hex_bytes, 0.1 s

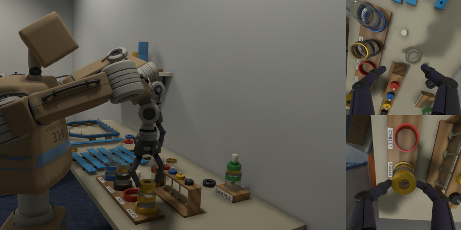R -69 412 1003, 0 100 0, 85 0 53, 50, tips 0 -32 145, 0 34 146. L -66 366 1274, 0 100 0, 61 0 79, 78, tips 0 48 146, 0 -47 146. Base. Camera 527, 1 18 98, 100 -4 0

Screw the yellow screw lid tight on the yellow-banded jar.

8018088038008015C18D28007E880180081A803800800800800800800601800800800800800800800800800
